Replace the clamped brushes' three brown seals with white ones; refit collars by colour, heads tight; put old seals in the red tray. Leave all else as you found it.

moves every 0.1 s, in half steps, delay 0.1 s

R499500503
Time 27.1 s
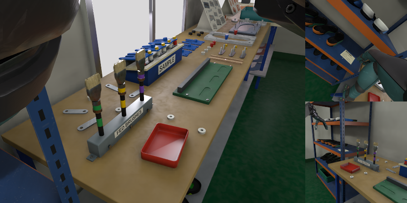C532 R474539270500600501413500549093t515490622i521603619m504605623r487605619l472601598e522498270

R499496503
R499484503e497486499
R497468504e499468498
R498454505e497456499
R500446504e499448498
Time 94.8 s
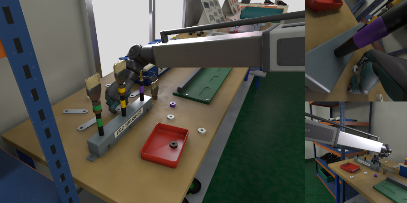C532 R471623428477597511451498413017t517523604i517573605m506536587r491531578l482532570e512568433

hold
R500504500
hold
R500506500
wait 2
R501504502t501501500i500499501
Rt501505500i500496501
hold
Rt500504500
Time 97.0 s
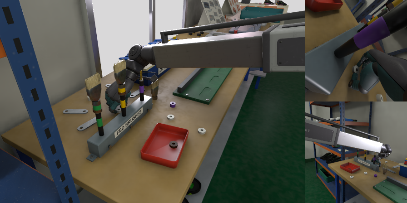C532 R471623427477597511451498413006t518530604i518569605m506535585r491531576l482532568e512568432

Ri500496499m500498496r500499496l501499496
Rm501499496r500499496l501500497
Rm500499496r500499496l501500497
Rr500499496l501500498
R499500503t500501499m500500497
R499496503r500500497
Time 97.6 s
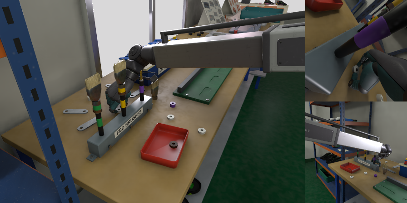C532 R471623427477597511451498413005t518530604i518568604m506533579r492529571l483531563e512568432

R501490502
R500480500500502500500i500499500
R500464500500512500500t500502500m500500501r500500499l501500501
R500450500500524500500
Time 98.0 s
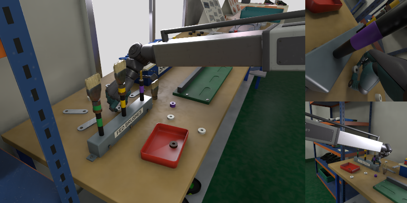C532 R471620428477597511450498414005t518530603i518567605m507533577r492529570l483531562e512564432

R500440500500532500500i500498500
R499434498500538500500
R501436497500540500500
R502438499500540500500
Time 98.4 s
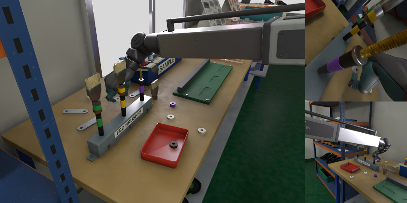C532 R471608427481597516431498428005t518530604i518567605m507533578r492529570l483531562e517552425

R504442503500538500500
R506444503502540499500
R509446504502540499500
R512446505500540500500
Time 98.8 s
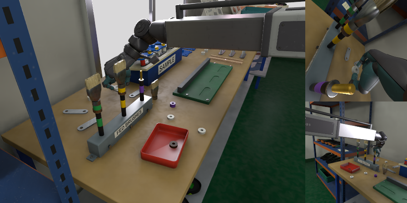C532 R472597428486597521415499447005t518530604i518567605m507533578r492529570l483531562e520544420

R513448507500538500500
R515450507502538499500
R518450508502540499500
R523452508500540500500
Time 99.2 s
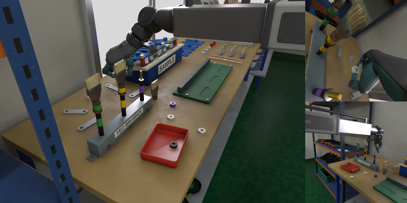C532 R475586429493597524404499473005t518530604i518567605m507533578r492529570l483531562e525535413

R524452510500540500500
R528454510500540500500
R532456508502540499500
R537462505502538499500
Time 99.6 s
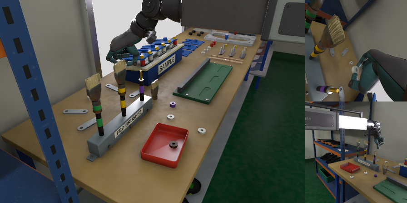C532 R481575431501597525400499506005t518530604i518567605m507533578r492529570l483531562e530524405

R544476497500538500500
R551492488499540498500
R548514480499538498500t500503499i500497499
R541528480501534497500
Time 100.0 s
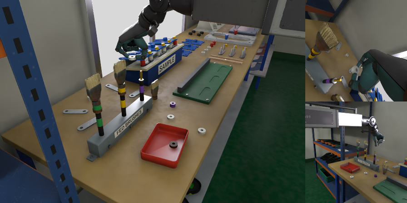C532 R490571430507597524405499530005t518530604i518567605m507533578r492529570l483531562e535522399

R526532486501526497500m500500499
R511528494500518500500r500500498
R502518499500510500500t500504499
Rt500503499
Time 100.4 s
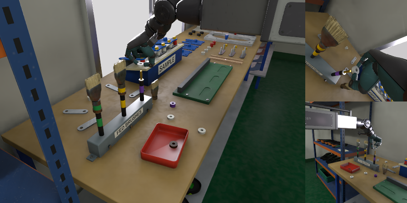C532 R496576427512597523412500548005t517530604i518566605m507533577r492529570l483531562e537526392

Rm500500501r499500499
Rr499500500
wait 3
R499506503
R499512503
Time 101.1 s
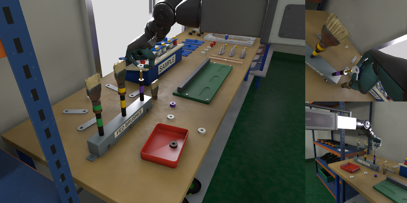C532 R496577426513597523413500549004t517530604i518566605m507533578r492529570l483531562e537527391

R499514503
R499512503
R499512503
R499512503
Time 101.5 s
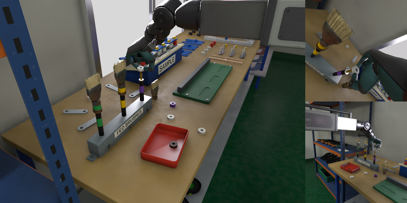C532 R496580427513597523413500549004t517530604i518566605m507533578r492529570l483531562e537529392

R499512503
R499510503
hold
hold
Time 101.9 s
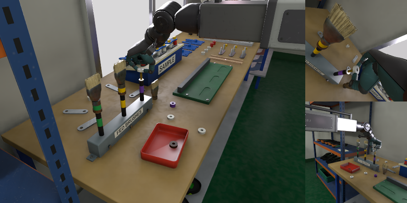C532 R496582427513597523413500549004t517530604i518566605m507533578r492529570l483531562e537531392

hold
Rt500501500i500499500l500500501
Rt501500500i500501500r500500501l500500501
Rt500499500r501500500l501500500
Rt500499500i500501500r500500499l501500500
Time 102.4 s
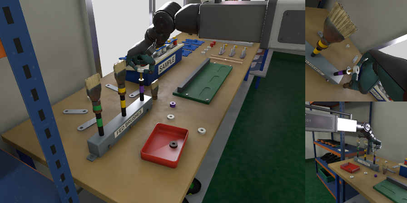C532 R496582427513597523413500549005t517530604i518566605m507533578r492529571l482531563e537531392

Rt500499500i500501500r500500499
Rt500498500i500502500
Rt499494501i499505500r499500500
Rt499494501i499505500m500501505r499501503l500500502
Rm500502507
